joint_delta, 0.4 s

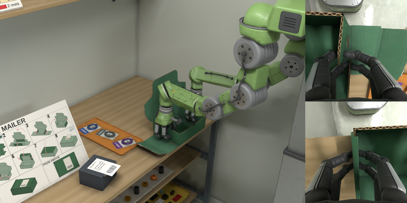R joints -10 -4 39 54 35 -108 -44, 493 -127 27, 0 0 -100, 3 100 0, 3, tips 19 -9 142, 18 10 144, -18 10 144, -18 -8 145. L joints -12 1 38 48 31 -106 -44, 507 116 22, 0 5 -100, 1 100 5, 0, tips 19 -20 127, 18 -36 149, -18 -22 147, -18 -8 133. Torso joints 799. Base. Camera -438 1439 1091, 54 -70 -47, -78 -62 3

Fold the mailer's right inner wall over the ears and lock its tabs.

R500500499500500501498497t500519489i500463473m500462473r500543465 L493500495499485505507535t500537522i500501500m500514497r500528514 B500500500
